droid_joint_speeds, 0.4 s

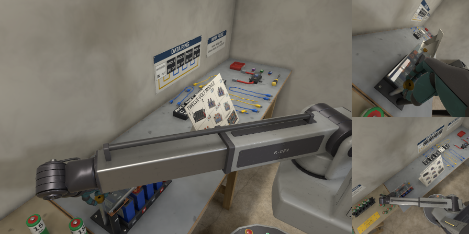R joints -48 90 293 -29 -114 126, 589 470 151, 0 0 -100, 10 -100 0, 22, tips 14 27 122, 23 64 123, 6 65 123, -8 29 64, -17 31 57. Torso joints 698. Base. Camera 128 723 762, 46 -69 -55, -83 -55 0

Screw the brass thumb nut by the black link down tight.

[-0.03, 0.00, -0.044, -0.14, 0.21, -0.37, 0.73, -0.004, -0.028, 0.008, 0.002, 0.016, 0.002, 0.000, 0.014, 0.005, -0.002, -0.001, 0.003, 0.000, 0.000, 0.000, 0.000, 0.000, 0.000, 0.000]
